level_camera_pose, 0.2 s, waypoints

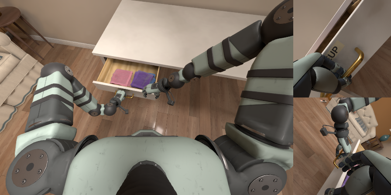R 25 545 248, -1 100 0, -98 -1 20, 49, tips 12 9 105, 18 70 105, 4 70 105, -11 70 102. L -157 689 310, 6 96 29, -20 29 -93, 0, tips 13 -36 103, 18 -43 106, 3 -38 103, -11 -41 102. Base. Head 0 66. Camera 1396, 0 91 40, 100 0 0
R506636312499600500402499520049t500500500i500500500m500500500r500500500 L461672328506596529480529407000t500500500i500500500m500500500r500500500 B500500500 E500500

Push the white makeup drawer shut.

R506636312499600500402499520048m500501500 L461672327506596529480529407000t503472484i497522489m500505497r501505498
